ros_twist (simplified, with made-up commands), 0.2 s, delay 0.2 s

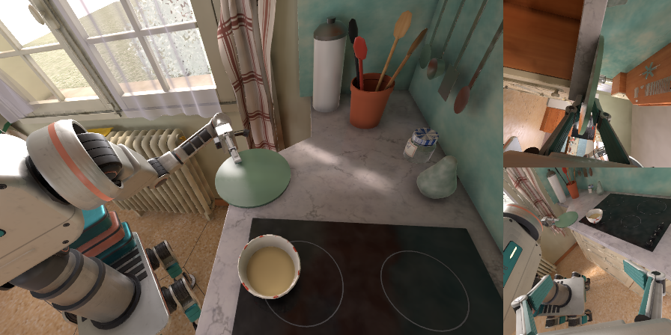R 436 -60 284, -15 74 -66, 99 11 -10, 144. L 88 633 -2, 96 -28 0, 0 0 100, 22. Camera 636 416 556, -63 30 -71, 58 80 -17

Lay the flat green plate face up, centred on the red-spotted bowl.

right_twist: {linear: {x: 0.000, y: -0.001, z: 0.000}, angular: {x: 0.00, y: 0.00, z: 0.00}}
right_gripper: {position: 0.144}
left_twist: {linear: {x: 0.001, y: 0.000, z: 0.000}, angular: {x: 0.00, y: 0.00, z: 0.00}}
left_gripper: {position: 0.001}
